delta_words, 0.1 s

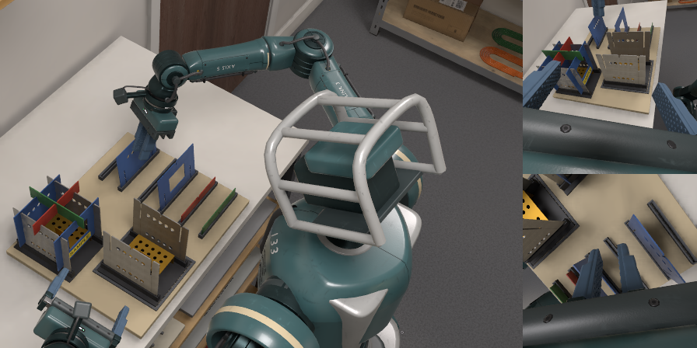R -99 1255 1047, -25 93 -25, -53 9 84, 20. L -139 1145 630, 15 38 91, 86 41 -31, 110. Base. Camera 1416, 10 78 62, 99 -13 0

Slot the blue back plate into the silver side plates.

R left 7 down 4 away 22 tipnear 1 ccw 10 L right 0 B500500500
